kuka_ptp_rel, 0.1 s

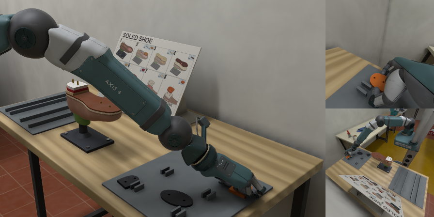R joints -43 76 57 0 46, 609 566 783, -7 53 -85, 99 14 0, 25, tips 17 19 106, 17 75 107, 6 44 66. Torso joints 634. Base. Camera 1028 -102 1306, -67 64 -37, 69 72 0

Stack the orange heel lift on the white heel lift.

PTP_REL {A1 -0.04, A2 0.46, A3 -1.87, A4 2.79, A5 -2.78}
GRIP(11.0)
